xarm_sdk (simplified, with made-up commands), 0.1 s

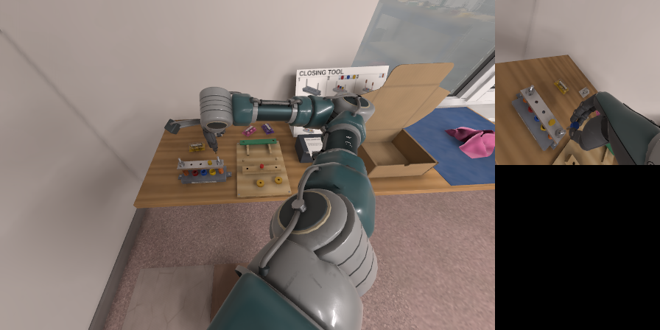R 427 -349 173, -1 -1 -100, 86 -51 -1, 8, tips 15 35 124, 23 57 125, 6 58 125, -10 43 56, -22 42 51. Base. Head -54 50. Camera 82 -91 570, 39 -50 -77, -80 -59 -2
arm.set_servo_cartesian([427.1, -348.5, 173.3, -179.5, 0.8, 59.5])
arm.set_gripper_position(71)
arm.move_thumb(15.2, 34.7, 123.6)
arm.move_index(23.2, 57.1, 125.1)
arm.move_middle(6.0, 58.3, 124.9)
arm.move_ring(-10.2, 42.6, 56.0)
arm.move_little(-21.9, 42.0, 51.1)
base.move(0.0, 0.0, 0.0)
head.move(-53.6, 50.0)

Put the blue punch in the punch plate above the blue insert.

arm.set_servo_cartesian([463.1, -317.4, 157.7, -179.7, 0.8, 62.7])
arm.set_gripper_position(0)
arm.move_thumb(15.5, 45.5, 120.4)
arm.move_index(22.3, 52.7, 122.8)
arm.move_middle(5.6, 52.8, 122.8)
arm.move_ring(-10.6, 42.1, 56.5)
arm.move_little(-21.3, 41.2, 51.7)
